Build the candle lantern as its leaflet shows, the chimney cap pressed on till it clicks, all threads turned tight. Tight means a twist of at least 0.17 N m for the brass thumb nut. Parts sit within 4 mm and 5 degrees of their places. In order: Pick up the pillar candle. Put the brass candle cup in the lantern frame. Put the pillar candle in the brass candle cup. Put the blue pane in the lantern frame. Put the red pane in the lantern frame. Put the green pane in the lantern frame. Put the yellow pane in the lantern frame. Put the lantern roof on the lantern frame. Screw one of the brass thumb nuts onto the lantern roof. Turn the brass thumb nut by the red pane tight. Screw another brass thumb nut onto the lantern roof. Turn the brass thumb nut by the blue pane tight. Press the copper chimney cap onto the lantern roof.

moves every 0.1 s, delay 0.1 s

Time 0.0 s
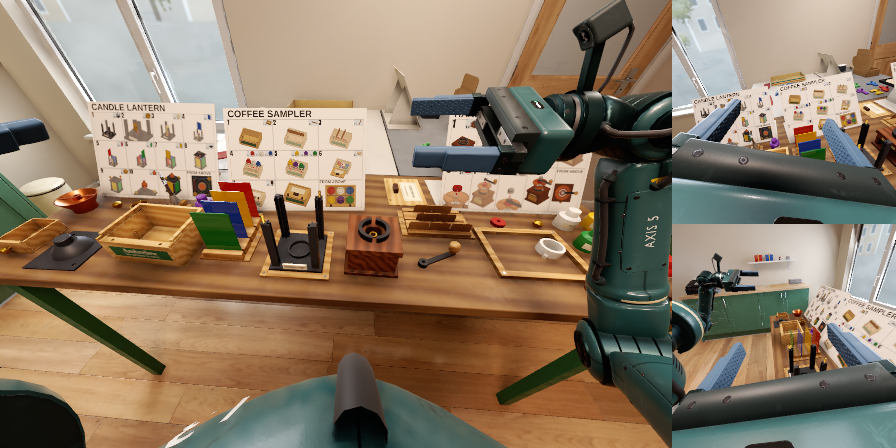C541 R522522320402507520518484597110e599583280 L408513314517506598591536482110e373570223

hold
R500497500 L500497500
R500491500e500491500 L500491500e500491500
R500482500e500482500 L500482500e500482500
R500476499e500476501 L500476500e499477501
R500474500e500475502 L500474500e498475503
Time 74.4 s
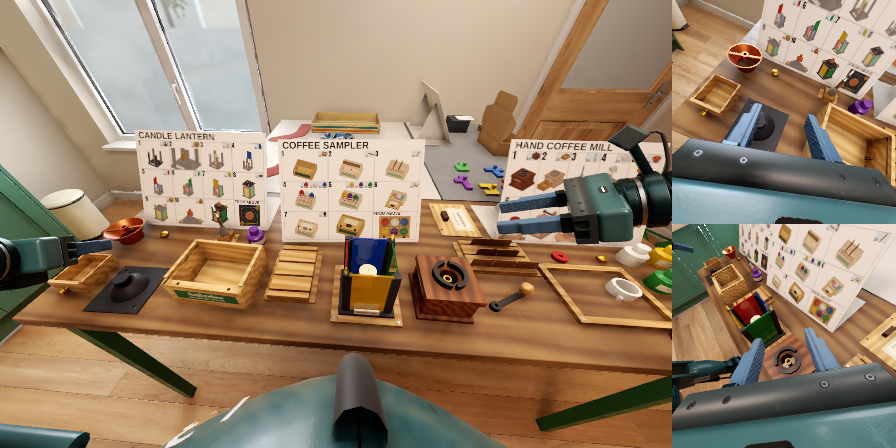C541 R570561326429555544553500585054e635540232 L378578325485562577598500519058e371541209

L486534500500495500500
L494540500500497500500
L498544499
L500545499
L500536499
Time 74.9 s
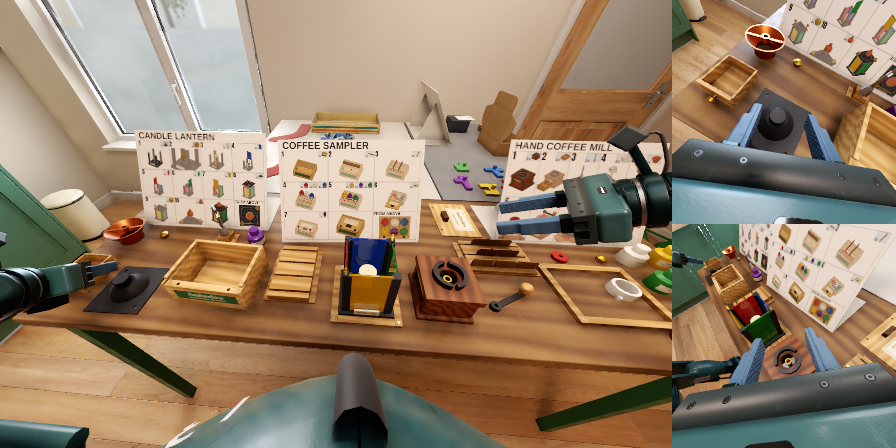C541 R570561326429555544553500585054e635540232 L371597326478562576596499528058e370544212

L500518499
hold
hold
hold
L496505510
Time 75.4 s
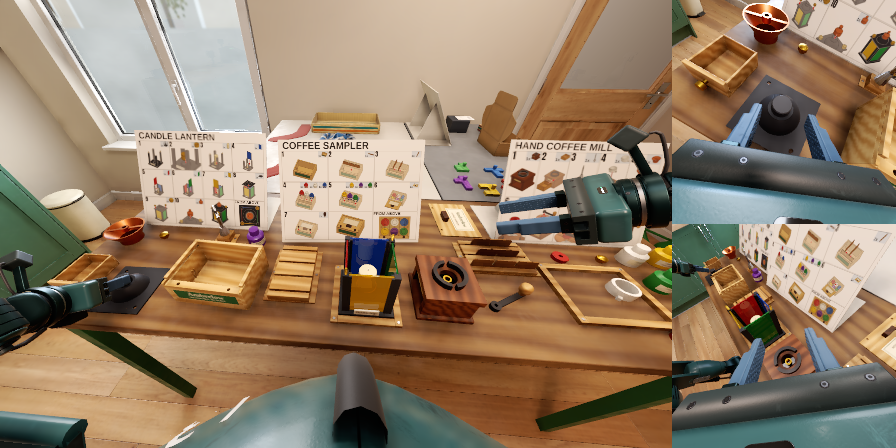C541 R570561326429555544553500585054e635540232 L371607325478562576596499528058e370547214

L492512520500500501500
L492516522
L494516517
L497510509
hold
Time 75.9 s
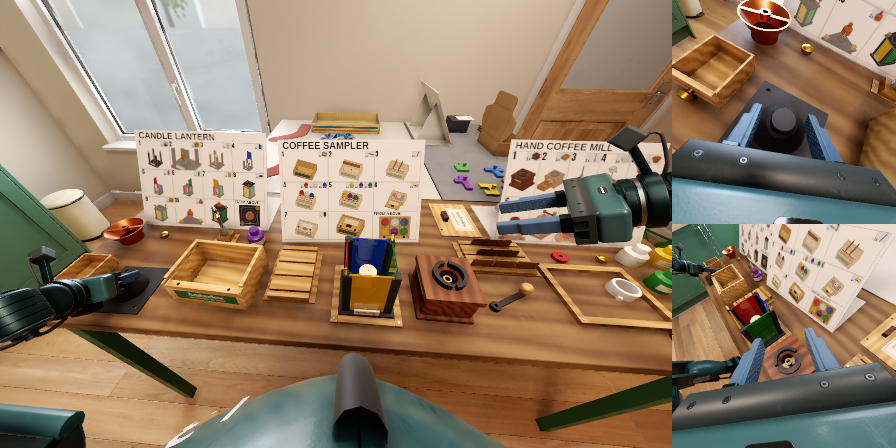C541 R570561326429555544553500585054e635540232 L368613334478561576596500528058e367547225

hold
L500500499499500500460
L500500500499500500460
L500500500500500500460
L500500500500500500460
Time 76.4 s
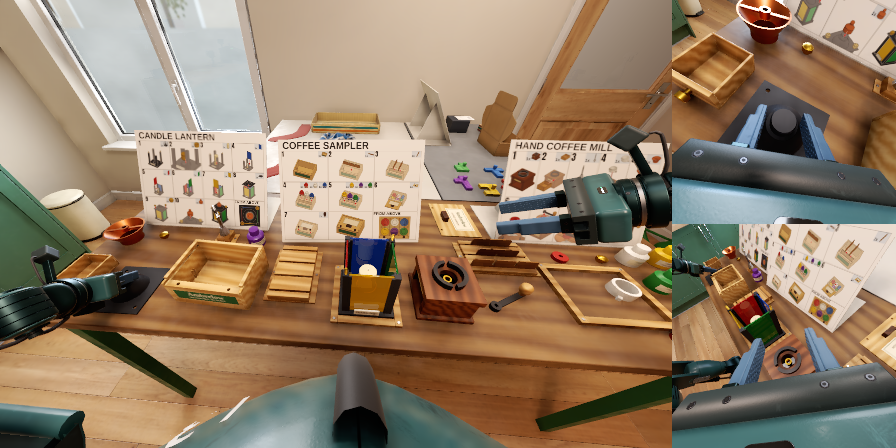C541 R570561326429555544553500585054e635540232 L368613334478562575596500528041e367547226

L500500500500500500463
hold
hold
L500500500
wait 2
L500480501
L500459501
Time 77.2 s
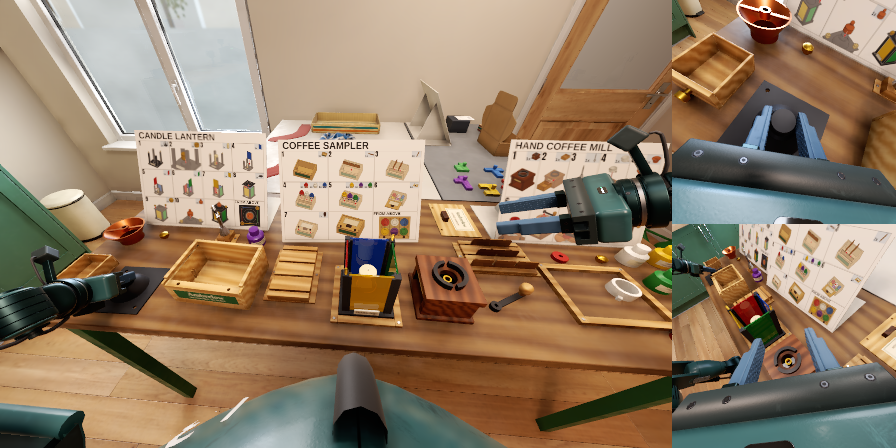C541 R570561326429555544553500585054e635540232 L368613334478562575596500528032e367547226

L500448501
L500447500e503495486
L501450501e503500490
L503451502
L508457501501502500500
